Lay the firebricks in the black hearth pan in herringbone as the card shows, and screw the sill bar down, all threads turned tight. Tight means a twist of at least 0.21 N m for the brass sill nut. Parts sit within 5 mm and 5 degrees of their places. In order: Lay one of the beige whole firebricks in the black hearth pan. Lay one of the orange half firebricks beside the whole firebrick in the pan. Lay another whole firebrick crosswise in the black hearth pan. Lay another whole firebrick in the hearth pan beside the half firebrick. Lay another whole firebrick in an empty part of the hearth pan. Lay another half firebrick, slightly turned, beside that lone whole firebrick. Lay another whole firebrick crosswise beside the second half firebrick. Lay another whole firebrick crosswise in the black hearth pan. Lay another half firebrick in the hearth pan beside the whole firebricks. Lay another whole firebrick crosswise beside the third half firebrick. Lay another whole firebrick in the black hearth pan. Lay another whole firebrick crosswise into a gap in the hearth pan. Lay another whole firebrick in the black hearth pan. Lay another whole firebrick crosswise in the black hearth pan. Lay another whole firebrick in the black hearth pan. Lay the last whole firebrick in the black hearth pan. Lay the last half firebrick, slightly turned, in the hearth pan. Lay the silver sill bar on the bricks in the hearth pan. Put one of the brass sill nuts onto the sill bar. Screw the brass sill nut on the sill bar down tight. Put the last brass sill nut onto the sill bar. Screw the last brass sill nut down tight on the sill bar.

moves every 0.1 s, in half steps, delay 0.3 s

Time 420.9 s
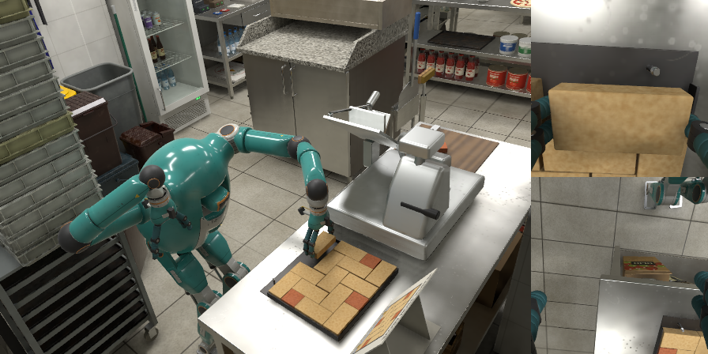C534 R399732521500600501553500585126t500425646i512574647m488574647e335709506 L515785557500600500568500573105t500562646i512439646m488439647e506729631

L504510498t500494501i500505501m500505501
L502502498t500501500i500499500m500499500
Lt500502500i500498500m500498500
L500500500t500503500i500497500m500497500
Li500497500m500497500
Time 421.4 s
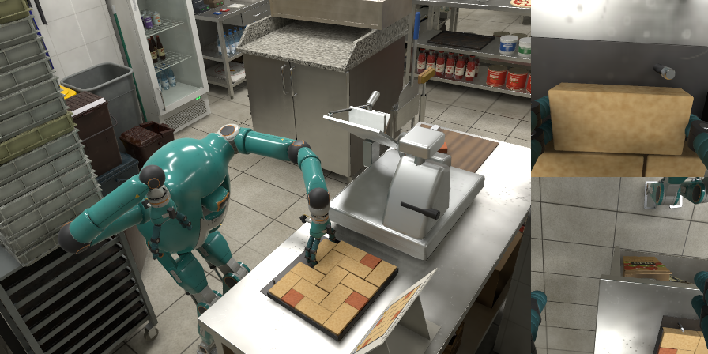C534 R399732521500600500553500585126t500425646i512574647m488574647e335709506 L516791556500600500568500573107t500562646i512439646m488439647e505731630

Lm500498500
Lt500501500
L500498500502500498500
L498492498508500492500
L496484498515500487500
L500484502515500487500
L510488509511500491500
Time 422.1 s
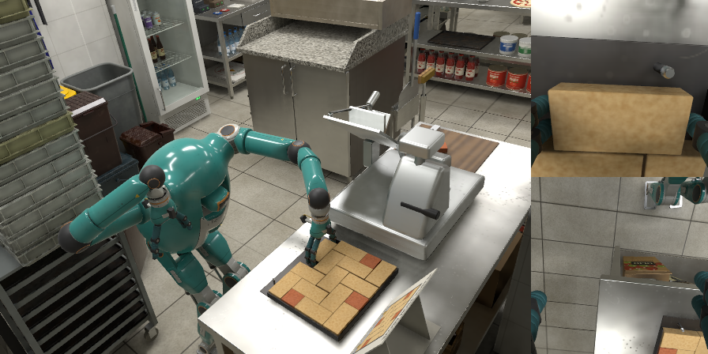C534 R399732521500600500553500585126t500425646i512574647m488574647e335709506 L517791556501600501568498573115t500567646i512435646m488435647e504730628

L515494517506500494500
L521498521i500501500
L519500519
L513500515m500501500
L508500508
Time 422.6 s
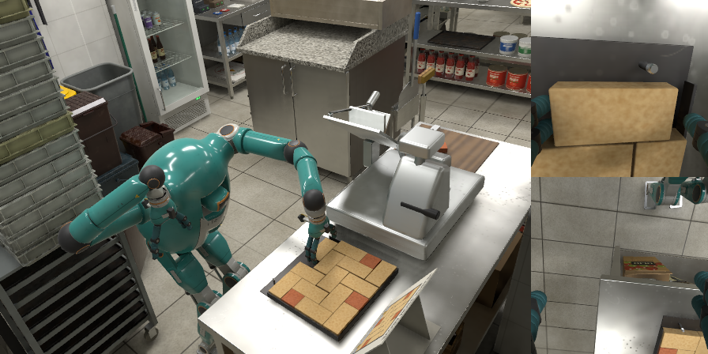C534 R399732521500600501553500585126t500425646i512574647m488574647e335709506 L519788558510599511568485572116t500567646i512434646m488434646e503728627

hold
Li500502501
hold
L500498500
L498480498m500502501
L494460500500502500500i500503501
L483442517498504502500
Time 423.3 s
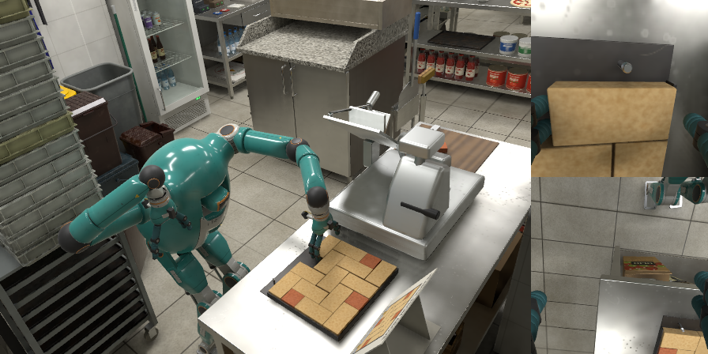C534 R399732521500600500553500585126t500425646i512574647m488574647e335709506 L521788561510599511568485572116t500567646i512433646m488434646e504728628

L474432540498508502500t500497499i500504500m500505500
L468428566498512502500t500489500i500511500m500511500
L463432586498514504500i500511500m500511500
L466440600498514504500t500491500i500511500m500511500
L470448606498514506500t500494500i500511500m500511500
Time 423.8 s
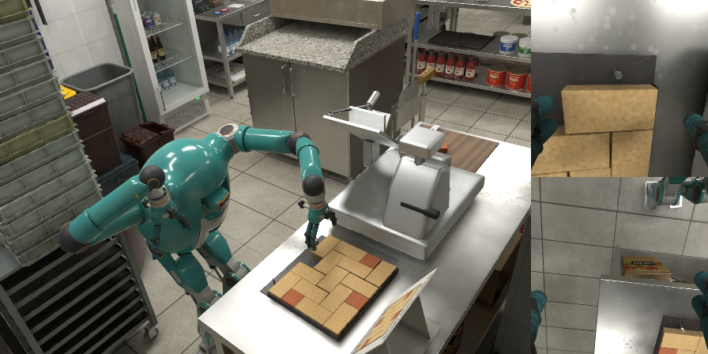C534 R399732521500600501553500585126t500425646i512574647m488574647e335709506 L517774567511599509571486569111t500565646i512438647m488438647e509719638

L475458613500514506500t500495500i500511500m500511500
L481466617500514506500t500494500i500511500m500511500
L485472619500512506500t500493500i500504500m500505500
L489478622500512504500t500491500i500504500m500505500e491488622
L493486622500512504500t500491500e478486627
